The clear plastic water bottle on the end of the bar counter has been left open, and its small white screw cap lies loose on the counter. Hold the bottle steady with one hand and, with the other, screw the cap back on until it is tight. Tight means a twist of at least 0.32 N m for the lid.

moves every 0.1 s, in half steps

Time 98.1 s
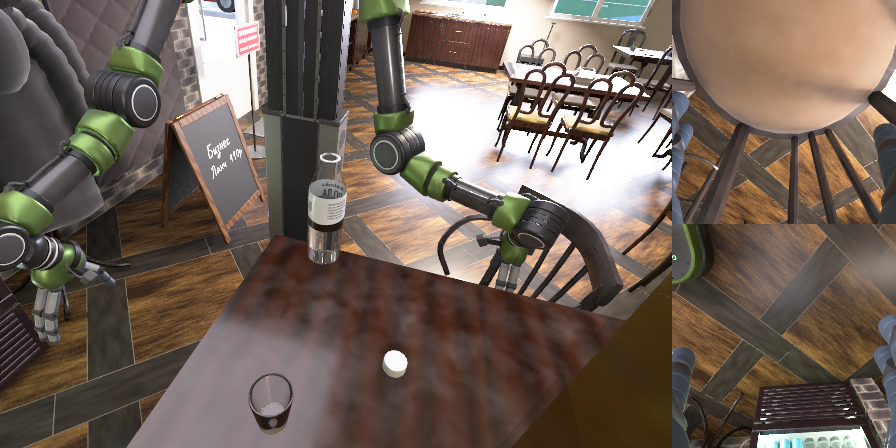C537 R382649367500600500473500404126t500425646i512574647m488574647e399562428 L611649402500600500527500596126t500575645i512426647m488426647e543586444

R499498502t500501500i500499500m500499500 L499498502t500499500i500501500m500501500
R506498500497502497500t500509500i500491500m500491500 L495498503496496499500t500491500i500509500m500509500
R515500496492502494500t500512500i500488500m500488500 L488498507488492501500t500488500i500512500m500512500
R529500492487506489500t500511499i500489499m500489499 L476496511479484499500t500489500i500511500m500511500
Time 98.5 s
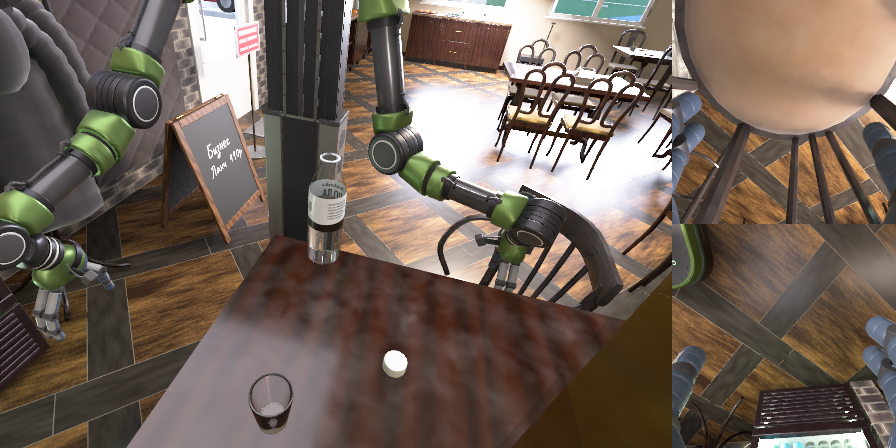C537 R384649366502600498472499404111t500435646i512563647m488563647e399563429 L610649402499600496524504597112t500565646i512436647m488436647e543586444

R539498490482508486500t500510499i500490499m500490499 L468492513471476500500t500489500i500511500m500511500
R547496489481510482500t500511500i500489500m500489500 L463486510467472499500t500489500i500511500m500511500
R552494492478510481500t500512500i500488500m500488500 L464478504464470497500t500489500i500511500m500511500
R554490494480512480500t500505501i500496501m500496501 L465470495464468497500t500489500i500511500m500511500
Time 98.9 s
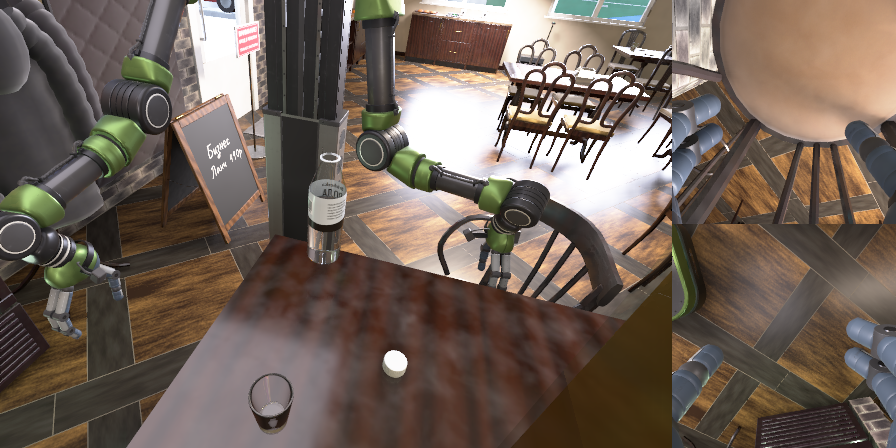C537 R392649364511598486466491406085t500448646i512550647m488550647e401569434 L605647402503597477509522597086t500552646i512449647m488449647e536589452

R555486498480512479500t500513500i500490500m500490500 L466462490464468497500t500489500i500511500m500511500
R554482500480512479500t500503500i500498500m500498500 L469454486464466495500t500489500i500511500m500511500
R553478506480510479500t500510500i500492500m500492500 L470448481465468495500t500489500i500511500m500511500
R555474510480510479500t500497500i500501500m500501500 L471442479465466495500t500493500i500506500m500506500
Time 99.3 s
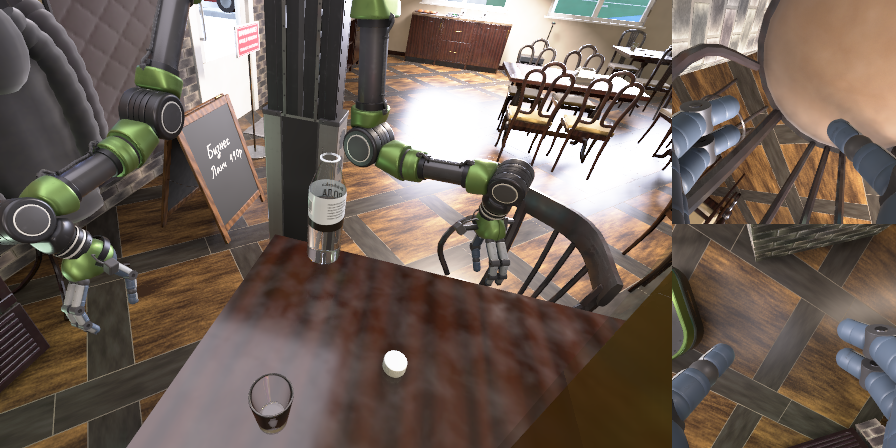C537 R401646363521594474458485410071t500456646i512544647m488544647e404575443 L600639399511591460492541591060t500539646i512462647m488462647e528590458

R556470514480510479500 L473436476466466497500t500493499i500506499m500506499
R557466518482512478500 L474432472466466497500t500496500i500504500m500504500
R558464522481512476500 L475426469466466497500t500494499i500505499m500505499
R561460525481510476500 L473424468467466499500t500486497i500511498m500511498
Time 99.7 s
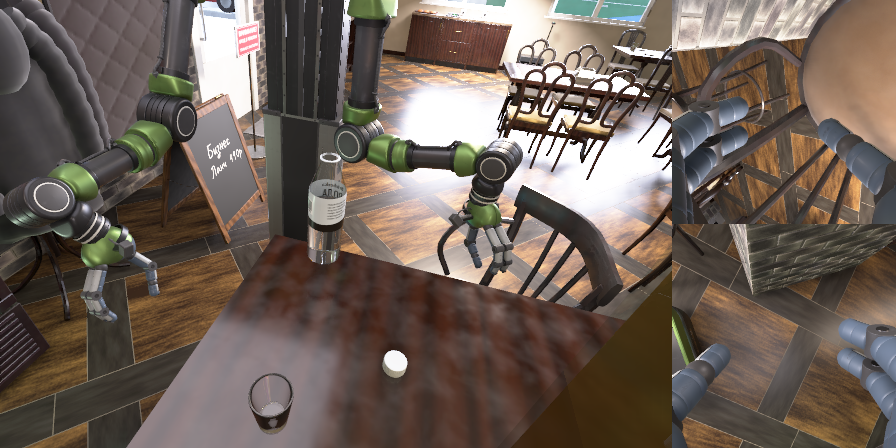C537 R411640365530588462450481415077t500452646i512547647m488547647e407581454 L596628394523581446476558578047t500532645i512468646m488468646e522590463

R562456529481510476500 L472420466467464501500t500496500i500503500m500503500
R562452531482508478500 L472420466468464503500t500504501i500499501m500499501
R563452533482508478500 L472418464470464504500i500496501m500496501
R563450533482508478500 L470420465471464506500
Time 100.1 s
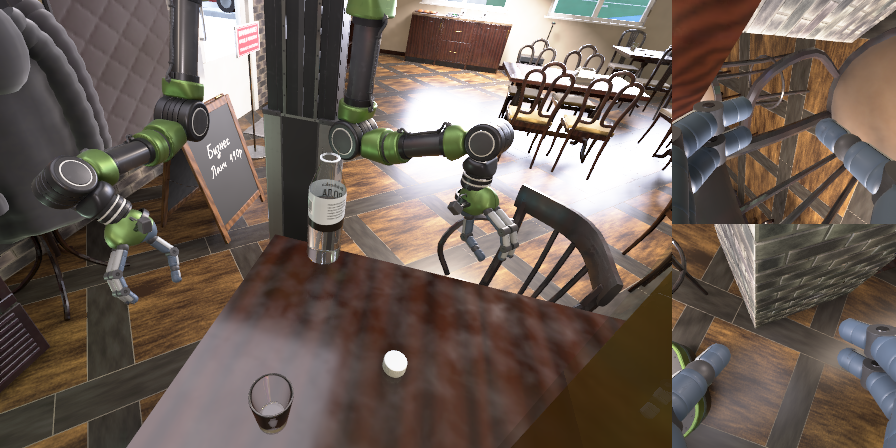C537 R422632370538579452443478420078t500452646i512547647m488547647e411586465 L591614388534571439460570559046t500532646i512469646m488469646e519590466

R563450533484508477500 L469420463469464508500
R563448533484506479500 L467422461470464512500
R560448531486506479500 L464424460471464514500
R560448531486506479500 L460430459474464517500
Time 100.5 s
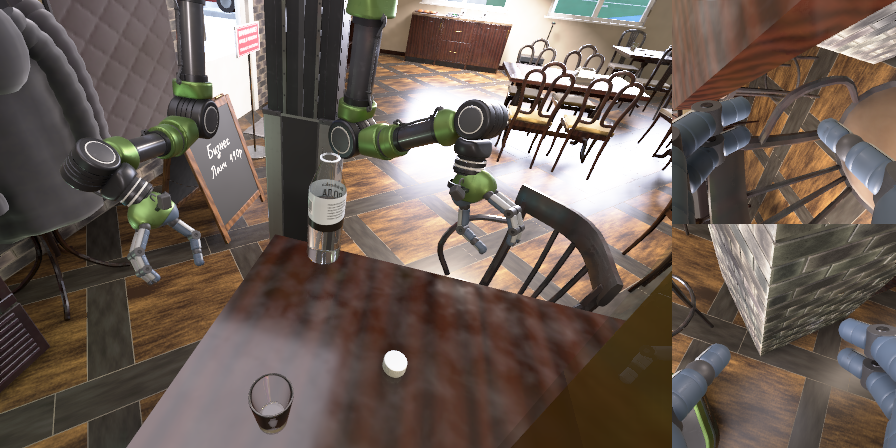C537 R433623375544569443438479425078t500452646i512547647m488547647e414589476 L586601381543564436445575537048t500533646i512468646m488468646e519590467

R562448531486506479500 L458434458477464521500
R562448531486506479500 L457440456478464525500
R564448528485504481500 L456446454481466528500
R563448527487504481500 L454456452483466529500
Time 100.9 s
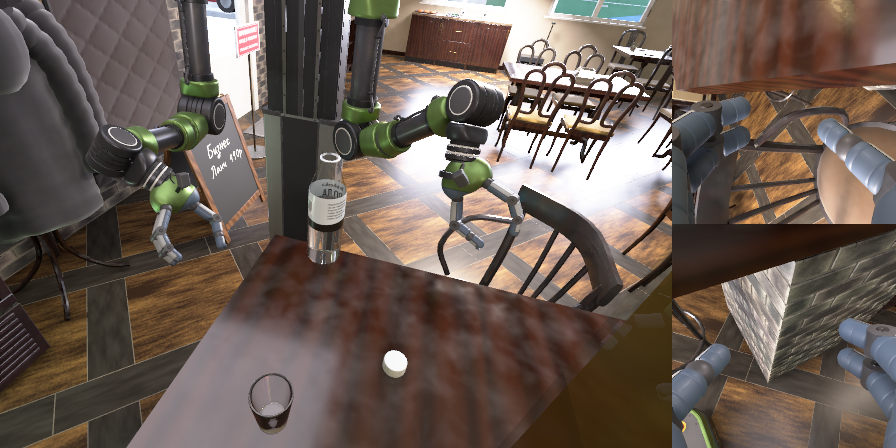C537 R443614379549559436433480429078t500452646i512547647m488547647e416590485 L579591373548563438429569515048t500533646i512468646m488468646e521590465

R563446525486504479500 L449462449486468533500
R563446525486506479500 L446470446490468534500
R562446523486506479500 L445476440493470537500
R564446522486506479500 L444482436498472538500
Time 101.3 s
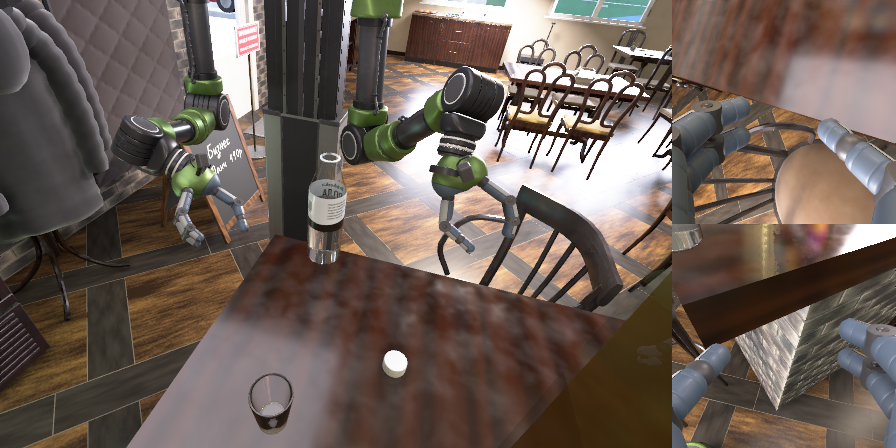C537 R454605382553548430428482433078t500452646i512547647m488547647e418590493 L570587363546569444416554497048t500533646i512468646m488468646e526590458

R565448520486506479500 L441486435500472539500
R567448519486506477500 L440492431505474540500
R566448515486506477500 L437496428508474539500
R568450515487506476500 L437498426512476538500
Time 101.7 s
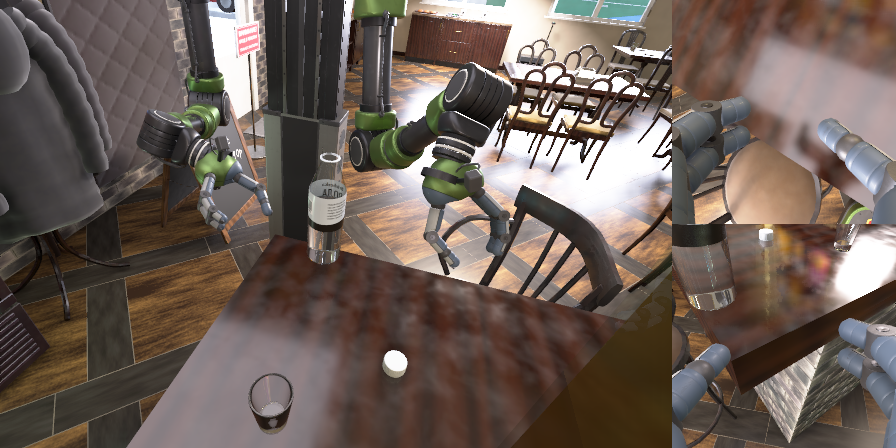C537 R466596384556536425424486437078t500452646i512547647m488547647e417590500 L559586352537580453407534485048t500533646i512468646m488468646e530588446

R568452513487508476500 L436498422516476537500
R572454512487508476500 L437498420518478537500
R572456512486510477500 L438498417522478536500
R575460511486510477500 L440498417524478535500
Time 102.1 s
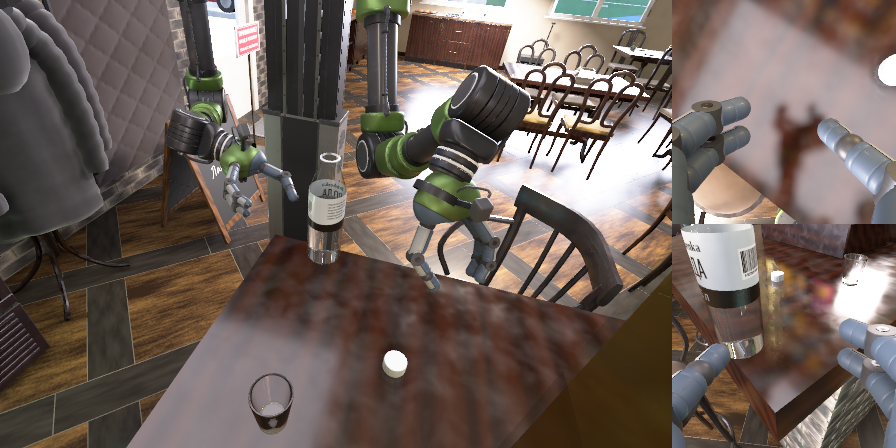C537 R478589386555523420419492442078t500452646i512547647m488547647e415589503 L549586338525591468405517475048t500533646i512468646m488468646e533584430

R577464510486512477500 L442496416526480534500
R580470512484514477500 L445494419529480532500
R582474511484516479500 L450490420531480531500
R576482513485516483500 L456488429530482527500
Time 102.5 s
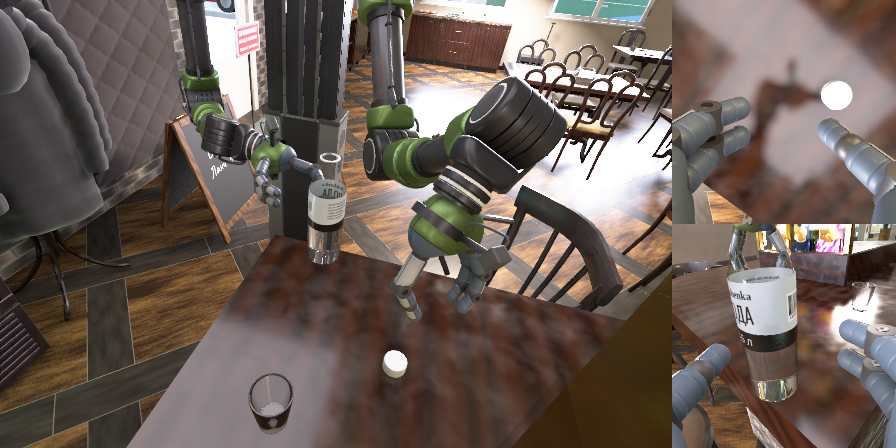C537 R491583387550509414414498449078t500452646i512547647m488547647e412589504 L539586324510599487406505465048t500533646i512468646m488468646e534575413

R566486513486514487500 L467488438525486522500
R549492514489512490500 L475490455519490516500
R535494513492508492500 L484492471513492511500
R522496511495506495500 L490492484508494506500
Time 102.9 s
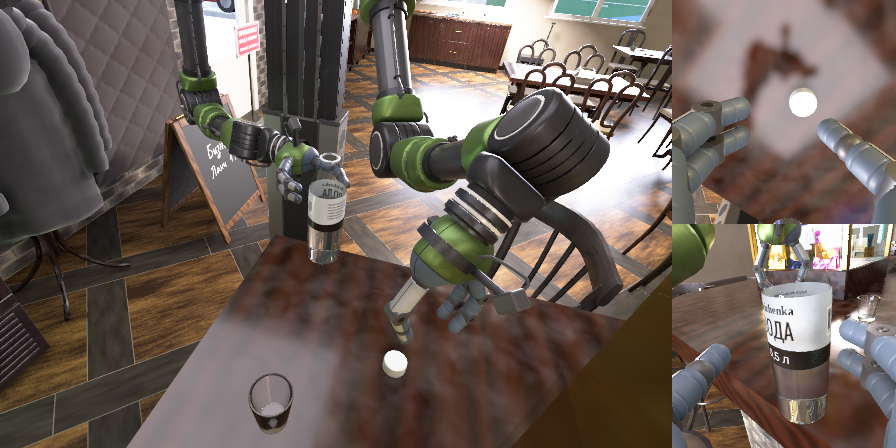C537 R500582388544501410410500456078t500452646i512547647m488547647e411589502 L535585317501600499408501460048t500533646i512468646m488468646e535567401

hold
L498496501501500502500
hold
hold
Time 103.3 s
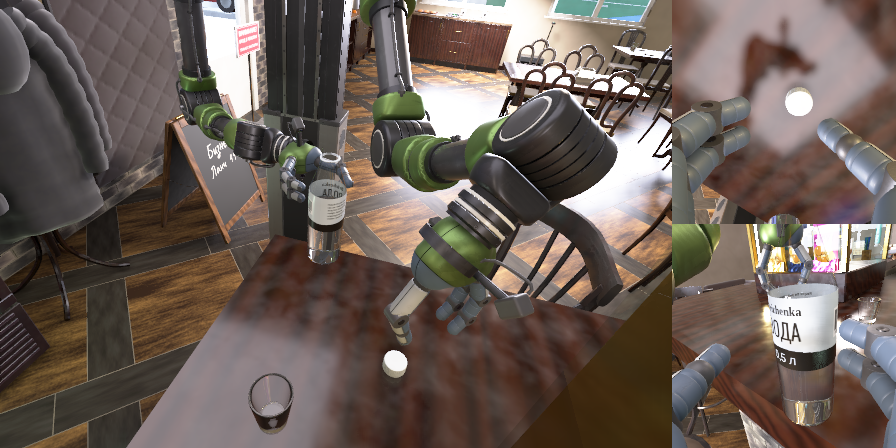C537 R501582388544500410410500456078t500452646i512547647m488547647e411589501 L535584316500600500409500459048t500533646i512468646m488468646e536566400

L499498502
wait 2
R497498505 L497496505
L495496505
R497498505
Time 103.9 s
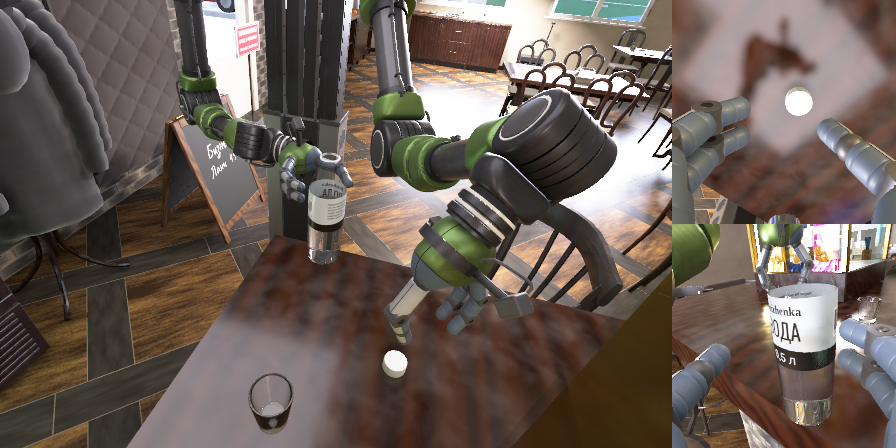C537 R501582388544500410410500456078t500452646i512547647m488547647e411589502 L535584316500600500409500459048t500533646i512468646m488468646e536566400

hold
hold
R498498501 L497500503
R494498485 L491510505
R493498465 L481524507
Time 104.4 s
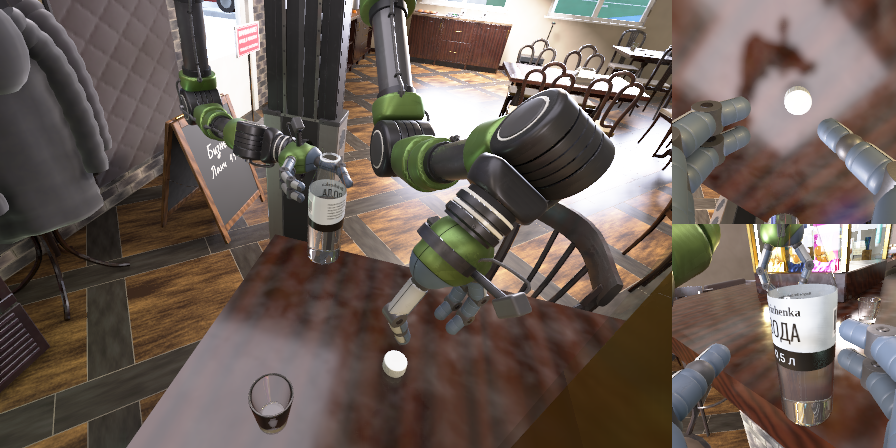C537 R500582388544500410410500456078t500452646i512547647m488547647e411589501 L534585316500600500409500459048t500533646i512468646m488468646e535566400

R498498440 L473544509
R512498422t500503500i500496500m500496500 L471560508500502500500
R524500411t500504500 L475572507
R534500410t500504500i500495500m500495500 L481576505t500497500i500503500m500503500
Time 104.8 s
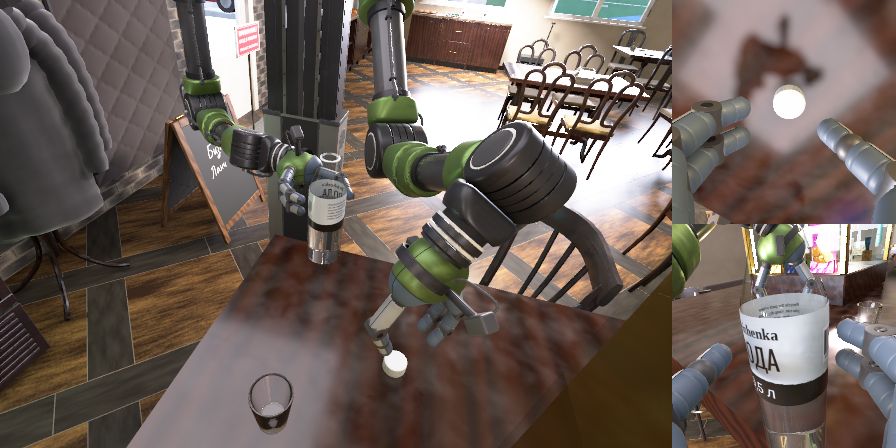C537 R502582376544500410410500456073t500454646i512544647m488544647e417590492 L530594317500600501408500460048t500533646i512468646m488468646e533569404

R533498423t500504500i500495500m500495500 L489568505t500496499
R530498440t500504500i500495500m500495500 L495556505t500497500
R519498462t500505500i500495500m500495500 L497536505t500495499i500503499m500503499
R512498476t500505500i500495500m500495500 L497522505t500500501i500501500m500501500
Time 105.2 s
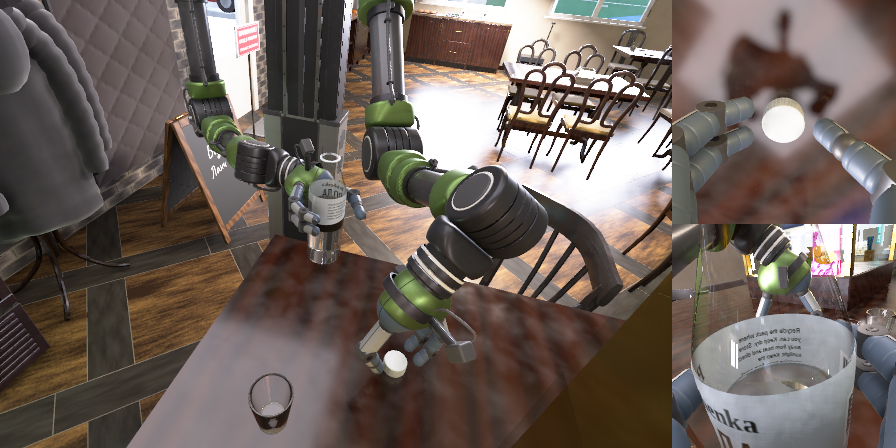C537 R507582364544500410410500456063t500459646i512539647m488539647e424589482 L529604317500600501408500460041t500529645i512471646m488471646e532572407

Rt500505500i500495500m500495500 L497510505t500501500
Rt500505500i500495500m500495500 Li500499501m500499501
Rt500505500i500495500m500495500
Rt500505500i500495500m500495500 Lt500496500i500504500m500504500
